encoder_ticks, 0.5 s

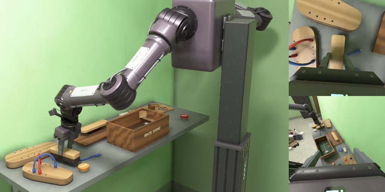R joints 104 127 -72 144 -65 39 -110, 323 -295 488, 49 55 -68, 81 -58 11, 110. L joints 20 47 -35 81 -55 -37 -99, 504 329 64, 26 -1 -97, -5 -100 0, 43. Torso joints 889. Base. Camera -423 1340 729, 45 -84 -31, -88 -48 0
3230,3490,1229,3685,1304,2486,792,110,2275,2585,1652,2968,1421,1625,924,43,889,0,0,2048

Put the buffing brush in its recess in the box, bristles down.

3230,3491,1226,3686,1306,2484,790,110,2276,2615,1656,3145,1284,1634,897,32,890,0,0,2048
